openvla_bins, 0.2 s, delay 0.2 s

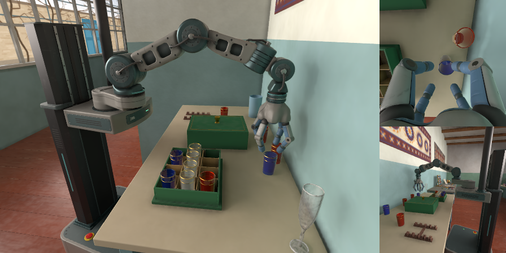R 286 63 757, 1 92 39, 59 30 -74, 62, tips 0 -40 158, 40 0 157, 0 40 157, -41 0 157. Base. Camera 481, -2 -92 -39

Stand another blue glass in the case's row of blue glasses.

128 128 128 128 128 128 99 128 128 128 128 128 128 128 128 128 128 128 128 128 128 128
